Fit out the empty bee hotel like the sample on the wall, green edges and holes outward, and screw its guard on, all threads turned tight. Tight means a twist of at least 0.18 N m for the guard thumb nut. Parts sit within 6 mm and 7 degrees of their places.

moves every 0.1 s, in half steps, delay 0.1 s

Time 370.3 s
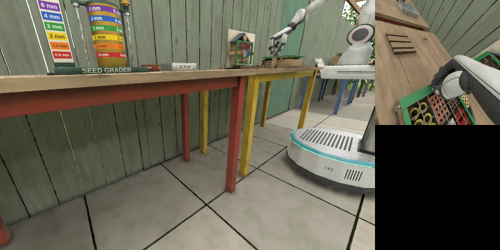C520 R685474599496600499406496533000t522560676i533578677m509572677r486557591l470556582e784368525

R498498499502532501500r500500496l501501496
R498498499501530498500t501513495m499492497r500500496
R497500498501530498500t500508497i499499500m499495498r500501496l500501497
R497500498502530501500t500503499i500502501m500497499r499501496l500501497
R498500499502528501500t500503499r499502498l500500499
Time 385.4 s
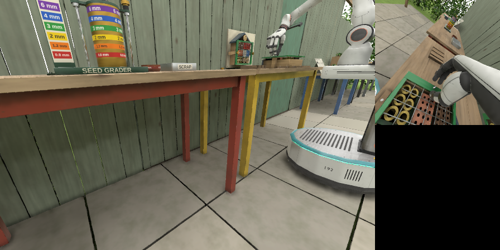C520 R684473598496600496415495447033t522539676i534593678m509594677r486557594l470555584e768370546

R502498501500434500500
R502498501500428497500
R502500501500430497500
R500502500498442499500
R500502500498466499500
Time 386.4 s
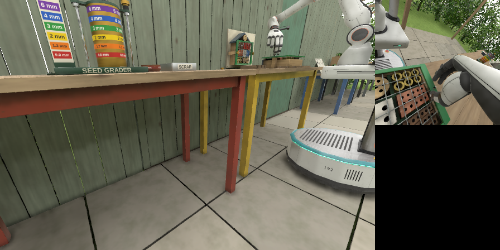C520 R684473598498600496472495404033t522539676i534593678m509594677r486557594l470555584e753378560

R501498498500498500500t500504500i500495500
Rt500504500i500495500m500496500
Rt500503500i500495500m500496500
Rt499503500i500495500m500496500
Rt499503500i500495500m500496500
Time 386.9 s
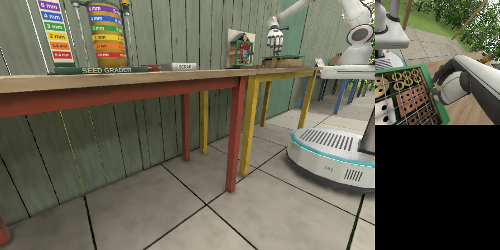C520 R684473598498600495473495404022t522544676i534586678m509588678r486557594l470555584e753378560

Rt500503500i500495500m500496500
Rt500504500i500494500m500496500
Rt500504500i500494500m500496500
Rt500504500i500494499m500496500
Rt500504500i499495499m500496500
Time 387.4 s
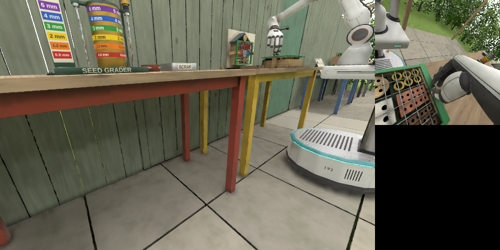C520 R684473598498600495473495404009t521549676i534578678m509582678r486557594l470555584e753378560

Rt500504500i499497500m500496500
Rt500504500m500496500
Rt500504500m500496500
Rt500504500m500496500
R503500500500508500500t500504500
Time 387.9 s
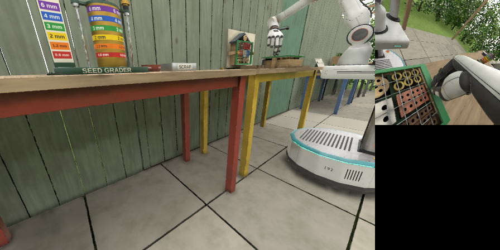C520 R684473598498600495473495404000t522555676i533573678m509576678r486557594l470555584e753378560

R501500498500540500500t500502499i500498499m500499499
R501500498500572500500t501508497i499495498m500497498r499501496l500501497
R502498497502588501500t501514495i498492497m500494497r500500496l501501496
R502496497502588501500t501517494i498492497m499494497r500500496
R502496497500556503500i498492497m499495497r500500496l501501496
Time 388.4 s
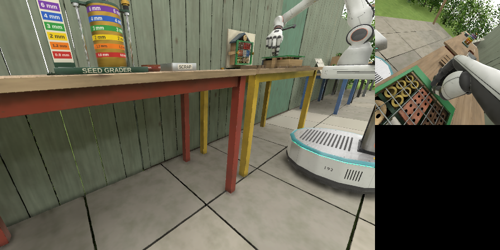C520 R684474598499600496434496425000t522558676i533571677m509572676r486558591l470556582e762373553

R502498497502520504500t502516494i498492497r500500496
Rt502513496i498493498m500499500r500500496l501501497
Rt501507497i499496498m501501501r500501496l500501497
Rt500503499i500498499m501503502
Ri500497499r499502499l500500499
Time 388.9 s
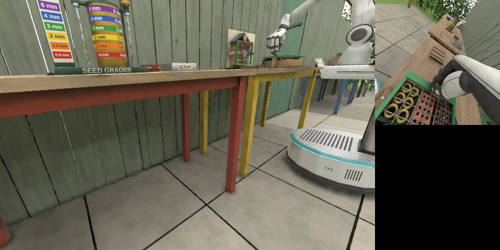C520 R684473598497600497417496444000t522559676i533571678m508570675r486557585l470557577e767370547

R500498497l500500501
R500492497r499501500
R501486498r500501499l500500499
R500482500t501503499i499499499
R502484501i499500499l501500500
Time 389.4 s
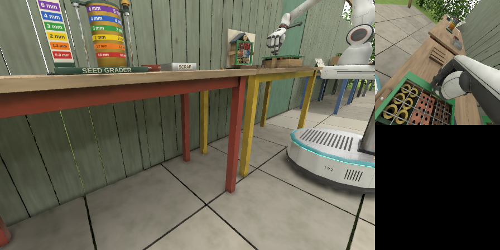C520 R684472598497600497417496444000t521558676i534571678m509572677r486559584l469558576e768370546

R503490500t501502500i499500500r500500501
Rt500502500m500501501r500499502l501499502
Ri500499500
Rt500501499r500499502l501499502
hold
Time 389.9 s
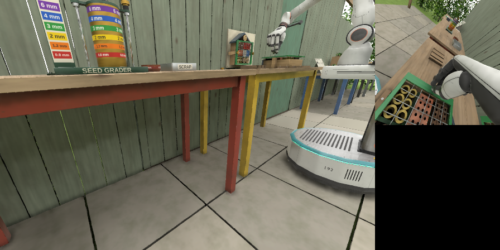C520 R684470598497600498417496444000t521558676i534572678m509573678r486559585l470557577e768370545

Rt500496500i500505500m500505500r500499503l500500502
Rt500488501i500507500m500512501l500499505
Rt500482501i502522502m500517500r500500503l500499506
Ri500515500m500515500r500500503l501499504
Ri500512500r500500503l501500502
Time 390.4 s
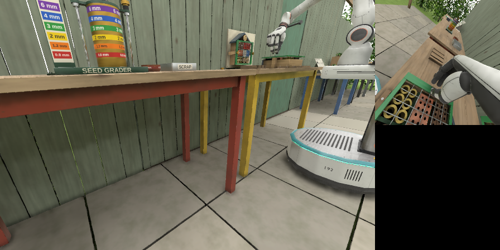C520 R684470598497600497417496444021t521544677i535587679m509587678r486558589l469555583e768370545

Rm500504500r500500503
Rr500500503
Rr500499502
hold
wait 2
R500510507
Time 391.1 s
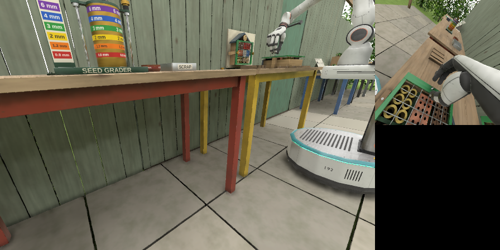C520 R684470598497600497417496444033t521539677i534593678m509594678r486557594l470556584e768370545

R498522513
R500518510
hold
R503498500500500500500
hold
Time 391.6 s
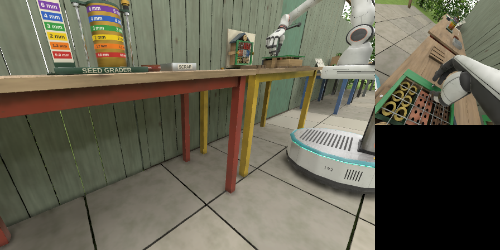C520 R684473600497600497417496444033t521539677i534593678m509594678r486557594l470556584e767371548

R501498498
R500498493
R502498487
hold
R503498495499500502500
hold
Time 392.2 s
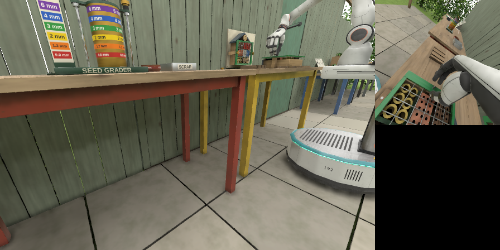C520 R684473598497600497417496444033t521539677i534593678m509594678r486557594l470556584e767370547

hold
R502498501500462500500
R500498503500424500500
R498502503500410497500
R499504502500412497500
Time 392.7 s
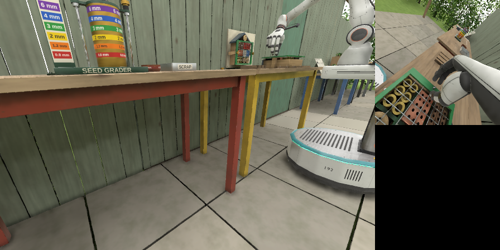C520 R684473598496600497435495424033t521539677i534593678m509594678r486557594l470556584e762373553

R499502502498446499500
R500500500498480499500
hold
hold
Rt500504500i500496500m500498500
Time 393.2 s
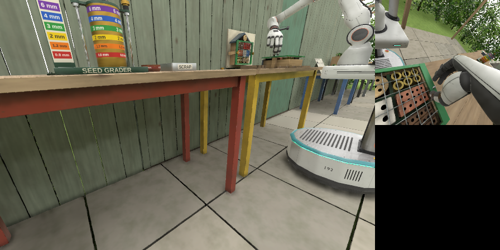C520 R684473598498600496472495404033t521539677i534593678m509594678r486557594l470556584e753378561

Rt500506500i500493500m500495500
hold
Rt500505500i499493499m500495500
Rt500505500i499493500m500495500
Rt500505500i500494500m500495500
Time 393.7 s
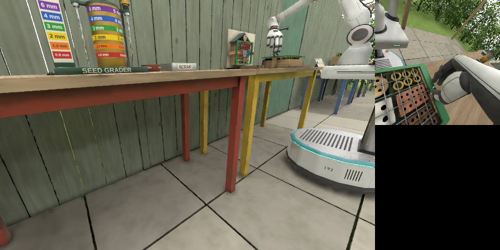C520 R684473598498600495472495404021t522545677i534586678m509588678r486557594l470556584e753378561

Rt500505500i500495500m500495500
Rt500505500i500494500m500495500
Rt500505500i500494500m500495500
Rt500505500i500495500m500495500
Rt500505500m500495500
